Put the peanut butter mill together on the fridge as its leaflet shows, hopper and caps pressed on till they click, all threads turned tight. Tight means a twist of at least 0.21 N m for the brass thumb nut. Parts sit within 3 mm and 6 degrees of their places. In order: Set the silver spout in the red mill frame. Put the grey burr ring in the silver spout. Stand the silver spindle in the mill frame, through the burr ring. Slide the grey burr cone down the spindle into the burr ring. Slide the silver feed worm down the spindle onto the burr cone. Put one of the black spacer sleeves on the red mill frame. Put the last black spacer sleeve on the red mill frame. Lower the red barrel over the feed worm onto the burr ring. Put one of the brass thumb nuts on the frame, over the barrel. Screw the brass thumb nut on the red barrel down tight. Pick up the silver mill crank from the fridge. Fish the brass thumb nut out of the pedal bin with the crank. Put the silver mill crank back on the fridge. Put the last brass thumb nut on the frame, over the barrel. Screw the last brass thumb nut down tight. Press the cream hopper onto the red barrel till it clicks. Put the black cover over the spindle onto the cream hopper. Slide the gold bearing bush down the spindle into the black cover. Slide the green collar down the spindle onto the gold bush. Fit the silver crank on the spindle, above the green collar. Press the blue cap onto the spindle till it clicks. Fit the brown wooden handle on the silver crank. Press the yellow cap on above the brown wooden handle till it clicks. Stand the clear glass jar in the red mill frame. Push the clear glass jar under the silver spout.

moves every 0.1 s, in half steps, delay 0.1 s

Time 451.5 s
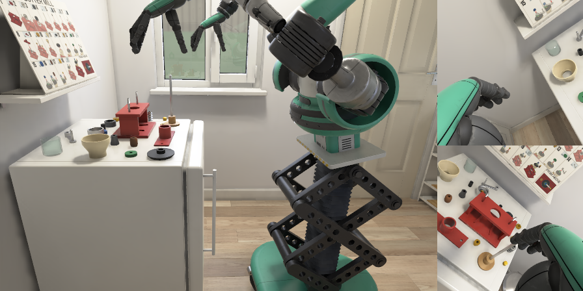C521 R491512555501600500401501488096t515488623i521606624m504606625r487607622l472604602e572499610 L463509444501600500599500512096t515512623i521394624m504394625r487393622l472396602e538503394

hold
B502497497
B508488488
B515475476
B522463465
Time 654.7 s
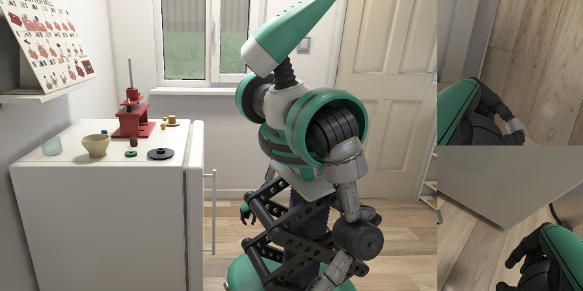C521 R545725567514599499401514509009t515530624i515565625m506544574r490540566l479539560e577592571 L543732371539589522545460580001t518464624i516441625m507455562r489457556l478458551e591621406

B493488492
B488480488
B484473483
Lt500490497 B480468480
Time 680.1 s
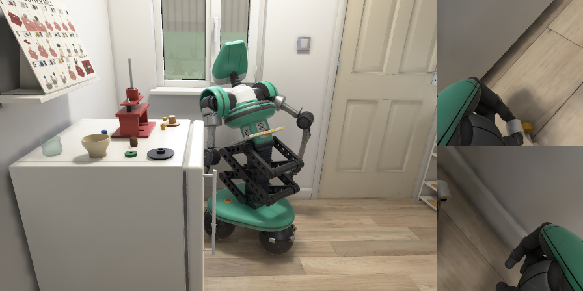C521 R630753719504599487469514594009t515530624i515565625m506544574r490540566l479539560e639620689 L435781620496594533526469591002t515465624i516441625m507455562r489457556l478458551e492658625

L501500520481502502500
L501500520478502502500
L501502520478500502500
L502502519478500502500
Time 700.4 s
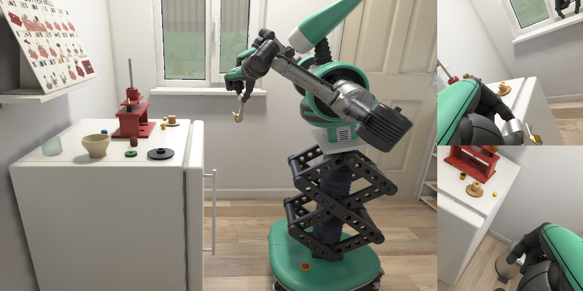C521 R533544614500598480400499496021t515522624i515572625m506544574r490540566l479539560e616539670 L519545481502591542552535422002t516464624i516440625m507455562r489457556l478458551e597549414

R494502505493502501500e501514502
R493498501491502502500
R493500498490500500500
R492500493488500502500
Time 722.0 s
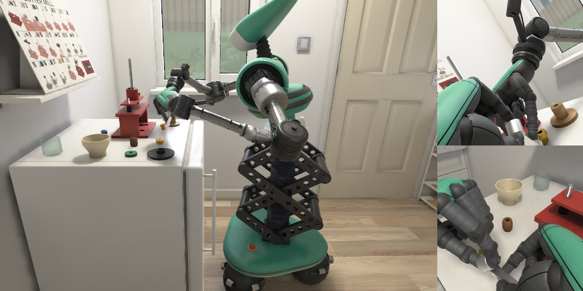C521 R453575525528580447413498450002t515533624i516556626m507544565r490541557l479541552e497568634 L456568518476571566538570439005t516467624i516439625m507455562r489457556l478458551e553572453

Rm500501498r500501499 Lt500502500i500498500
Lt500507500i500494500m500500502r500501501l500501501
Lt500512500i500488500m500503504r501503503l500500503
Rr500501499l500501500 Lt499512500i499488500m500502508r500502506l501502505
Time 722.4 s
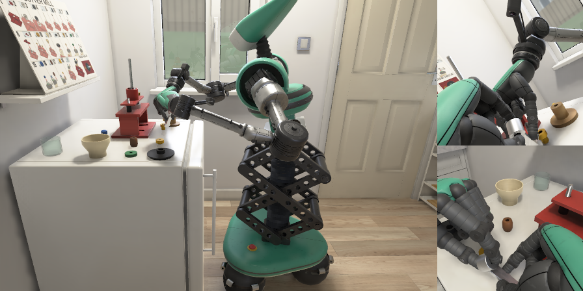C521 R453575525528580447413498450003t515533624i516556626m507545563r490542557l478541551e497568633 L456568518476571566538570439013t516473625i516434625m507456564r490459557l478459552e553572453

Li499492500m500502508l501501503
Lm500500506r500500503l501502504
Lm499499504r500500502
Lm499499503r500500502l501501503
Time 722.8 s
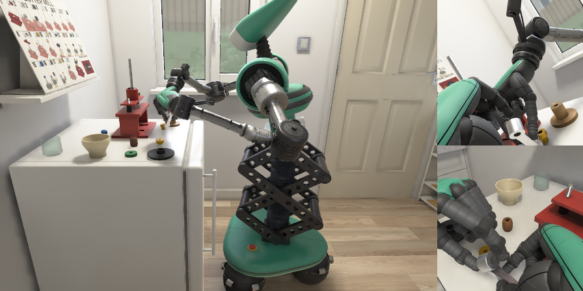C521 R453575525528580447413498450003t515533624i516556626m507545563r490543556l478542551e497568634 L456568518476571566538570439024t515481624i515426625m507457572r490460562l479461557e553572453

Lr500500502l500500502
Lm500500501r500500502
Lr500500502l500500501
Lr500500502
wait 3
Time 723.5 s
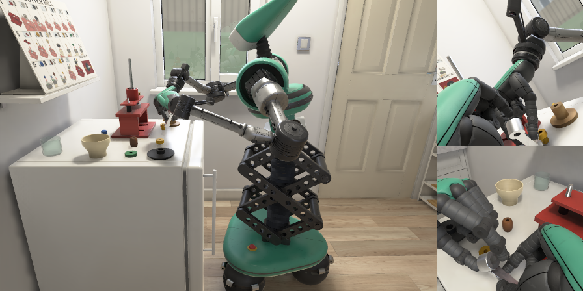C521 R453575525528580447413498450003t515533624i516556626m507545563r490543556l478542551e497568634 L456568518476571566538570439025t515481624i515425625m506457574r490460566l478461559e553572453

L502498499
L504490492
L506480482
L509474475e506494498
L511472476
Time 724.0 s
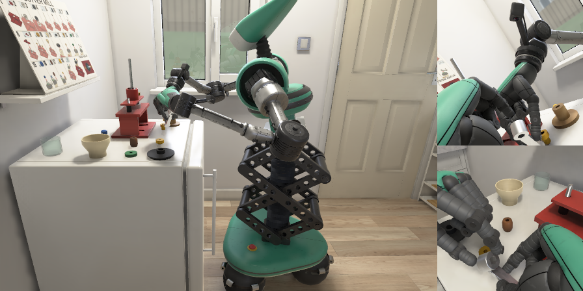C521 R453575525528580447413498450003t515533624i516556626m507545563r490543556l478542551e497568634 L457565515475571566538570439025t515481624i515425625m506457574r490460566l478461559e554572453

L511472476
L510468474
L510464471
L510460471
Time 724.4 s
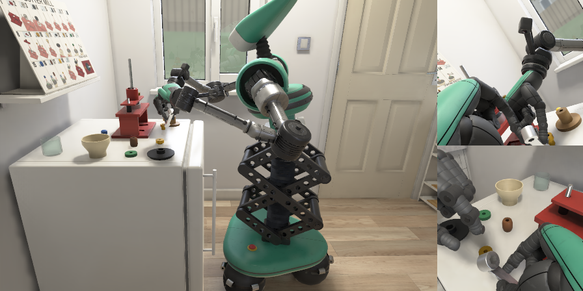C521 R453575525528580447413498450003t515533624i516556626m507545563r490543556l478542551e497568634 L459558510475571566538570439025t515481624i515425625m506457574r490460566l478461559e554572453

L512458473
L511462476
L506474485e499490496
hold
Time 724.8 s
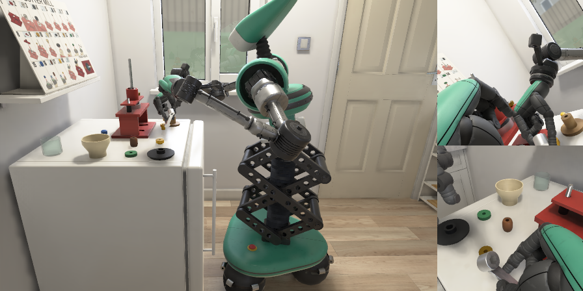C521 R453575525528580447413498450003t515533624i516556626m507545563r490543556l478542551e497568634 L461551505475571566538570439025t515481624i515425625m506457574r490460566l478461559e554571453

L500498500
hold
hold
R503502500511502507500
R504504499523504513500e484458500
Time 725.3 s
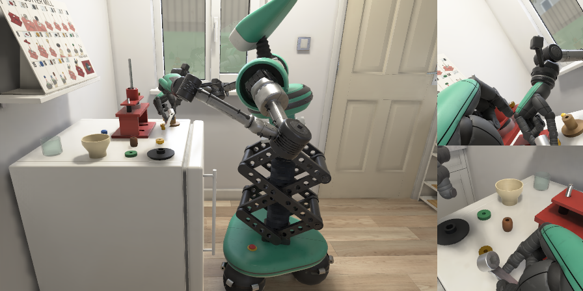C521 R453576525527581449413498450003t515533624i516556626m507545563r490543556l478542551e497567633 L461551505476571566538570439025t515481624i515425625m506457574r490460566l478461559e554570452

R506506495528504516500e479436499
R505506496529504518500e480428498
R506508498529504518500e484428490
R506508498529506518500e488428484
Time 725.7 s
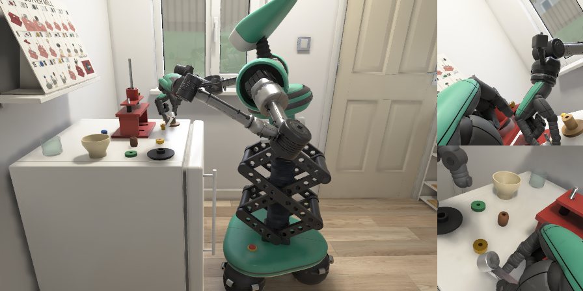C521 R453577525517591463412497452003t515533624i516556626m507545563r490543556l478542551e493554633 L461551505476571566538570439025t515481624i515425625m506457574r490460566l478461559e554570452

R508510497531504516500e491428479
R508510497531504516500e494428469
R505510496531504516500e498432466
R505510496529504518500e500446459
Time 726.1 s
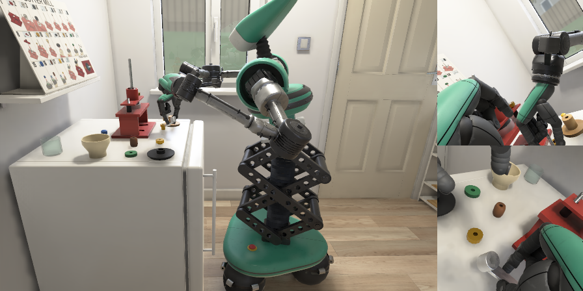C521 R454580525505598483411497454003t515533624i516556626m507545563r490543556l478542551e492540627 L461551505476571566538570439025t515481624i515425625m506457574r490460566l478461559e554570452

R506510498529504518500
R508512497529504518500
R505512496529506518500e506486452
R505516496528504516500e506492452
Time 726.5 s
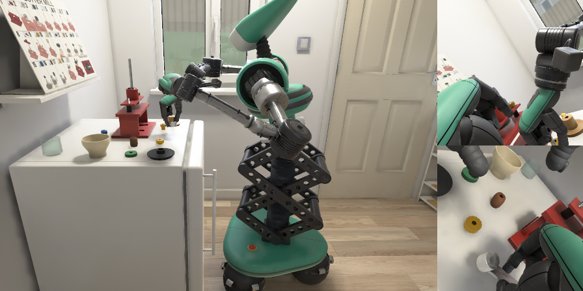C521 R454583526492599506410495457003t515533624i516556626m507545563r490543556l478542551e493534619 L461551505476571566538570439025t515481624i515425625m506457574r490460566l478461559e554570452

R503522498523502513500e505498465
R503528500515502509500e503516478
R501528502e500528490
R501528502e498532497
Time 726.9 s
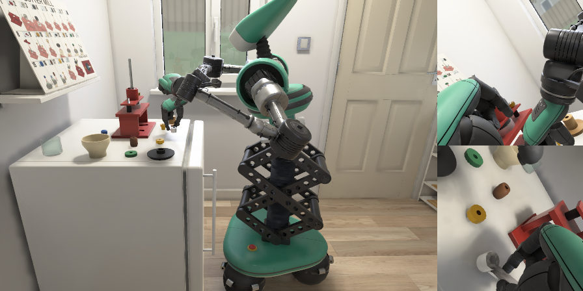C521 R455587526486598517410494457003t515533624i516556626m507545563r490543556l478542551e493537614 L461551505476571566538570439025t515481624i515425625m506457574r490460566l478461559e554570452

R500522500
R500516500
hold
hold
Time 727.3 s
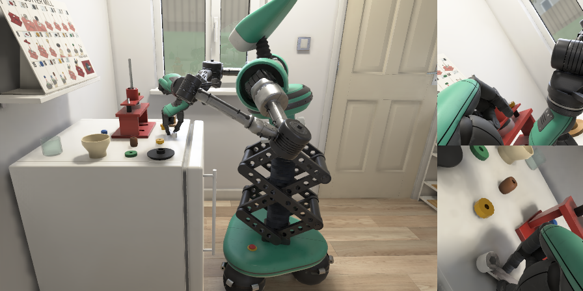C521 R455591526485597517410494457003t514533624i516556626m507545563r490543556l478542551e493539614 L461551505475571566538570439025t515481624i515425625m506457574r490460566l478461559e554570452

hold
hold
Rt502506499i501493498
R500502500t500501500i500499500
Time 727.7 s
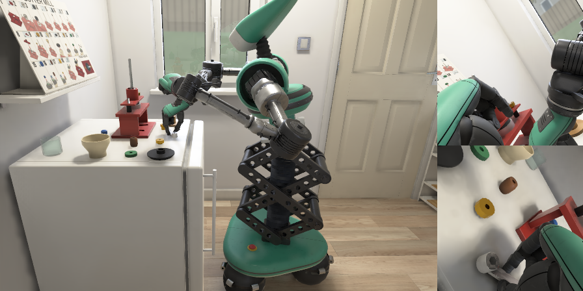C521 R455591526486598517410494457003t514533624i516557626m507545563r490543556l478542551e493539614 L461551505476571566538570439025t515481624i515425625m506457574r490460566l478461559e554570452

Rt500499500i500501500
Rt500498500i500501500
Rt500497500i500501499
Rt500496500i500502499
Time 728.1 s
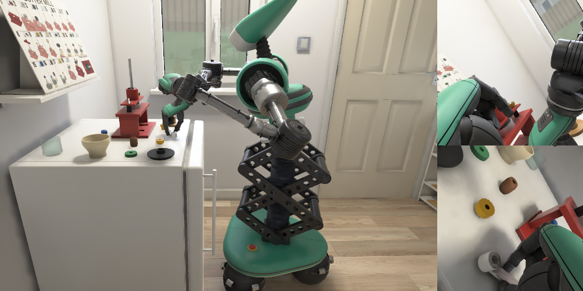C521 R455591526486597517410494457005t514532624i516559626m507545563r490543556l478542551e493539613 L461551505476571566538570439025t515481624i515425625m506457574r490460566l478461559e554570452

Rt501489500i499511499m500498503r500500503l501498502
R501498502t501486501i499513499m500498504r500499504l500499503
R501478502t501486501i499508500m500499508r500498507l501498506
R501454502t502489501i500502500l500500504
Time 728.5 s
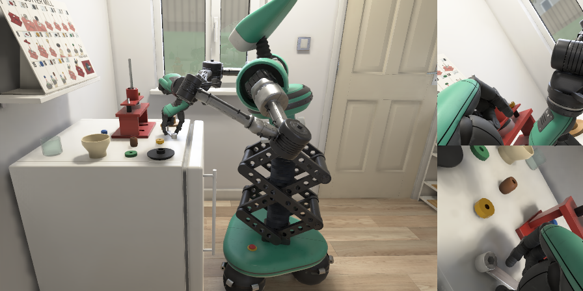C521 R455589526486598517410494457021t515520624i515571625m507543567r490541560l478540554e493539614 L461551505476571566538570439025t515481624i515425625m506457574r490460566l478461559e554570452

R500436500t500499500m500501506r500500504l500500502
R501434502t500505500m500500502r500500502l500500502
R503446513t500508500i500499500m500500502r500500502e502472512
R504458530m500500502e500462533
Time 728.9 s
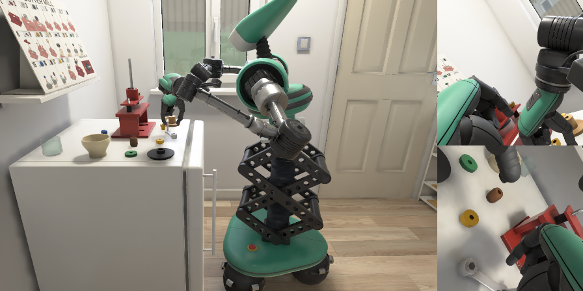C521 R455577526486598517410494457020t515521624i515570625m507543573r490541564l478540558e493534615 L461551505476571566538570439025t515481624i515425625m506457574r490460566l478461559e554570452

R509466557499502498500t500503500r500500502l500500501e499456554
R513466581496506495500e497480579
R516466600493512495500
R517468612491514495500l501499501
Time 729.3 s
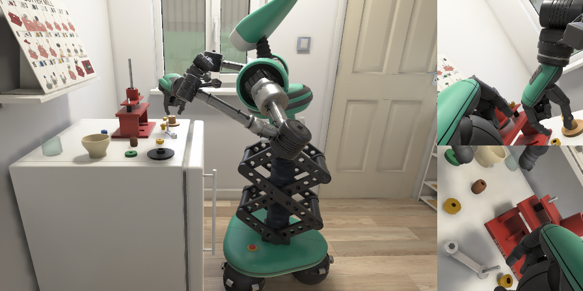C521 R457571541488598515408494461017t515524624i515570625m507543574r490541566l478540559e493529629 L461551505476571566538570439025t515481624i515425625m506457574r490460566l478461559e554570452

R518468616491514495500
R518470616491514492500
R518474616491516492500e532504608
R518476616489516493500e540506606
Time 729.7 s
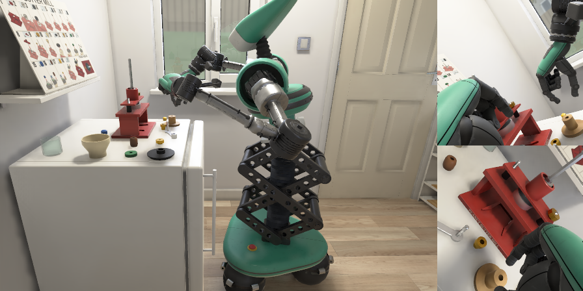C521 R461565563493599508405495471017t515524624i515570625m507543574r490541566l479539560e497531651 L461551505476571566538570439025t515481624i515425625m506457574r490460566l478461559e554570452

R518478616491516495500e549506604
R518480616491514495500
R518480616491514495500
R518482619491514495500
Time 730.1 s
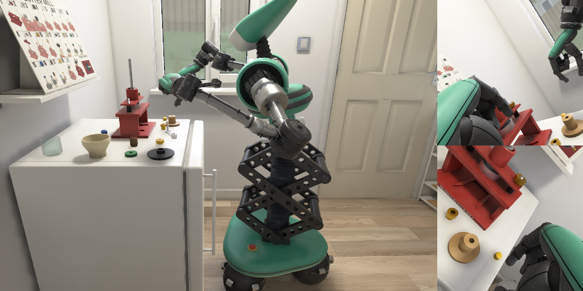C521 R465561586496600501402496481017t515524624i515570625m507543574r490541566l479539560e509533672 L461551505476571566538570439025t515481624i515425625m506457574r490460566l478461559e554570452

R516484620491516495500
R515486618491516495500e594516583
R515486618489514496500e604510573
R515484618489514496500
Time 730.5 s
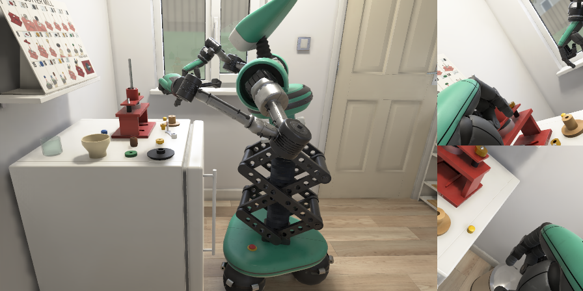C521 R468558609498600494400498491017t515524624i515570625m507543574r490541566l479539560e527536689 L461551505476571566538570439025t515481624i515425625m506457574r490460566l478461559e554570452

R511480617489514496500
R509478611490514497500
R506474595493512498500
R506476575496508498500
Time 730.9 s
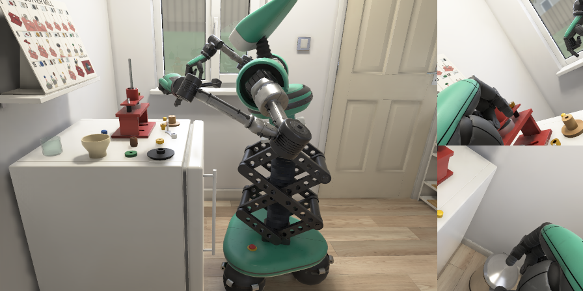C521 R471553633499599487400499501017t515524624i515570625m507543574r490541566l479539560e547538697 L461551505476571566538570439025t515481624i515425625m506457574r490460566l478461559e554570452

R502484542496504498500
R500494516
hold
hold
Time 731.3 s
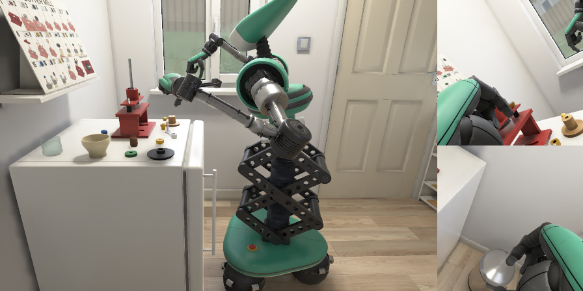C521 R471552636500599485400500502017t515524624i515570625m507543574r490541566l479539560e551538698 L461551505476571566538570439025t515481624i515425625m506457574r490460566l478461559e554570452

hold
R496508482
R492516461
R486526440e452498487
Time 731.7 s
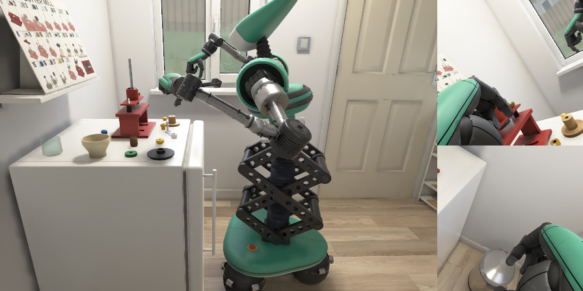C521 R470553633500599485400500502017t515524624i515570625m507543574r490541566l479539560e548539698 L461551505475571566538570439025t515481624i515425625m506457574r490460566l478461559e554570452

R482530430
R486528434
R489522447
R495512471
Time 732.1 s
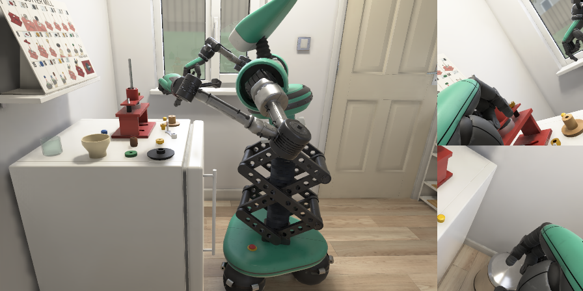C521 R467558620500599486400500502017t515524624i515570625m507543574r490541566l479539560e537539694 L461551505476571566538570439025t515481624i515425625m506457574r490460566l478461559e554570452

hold
hold
hold
hold
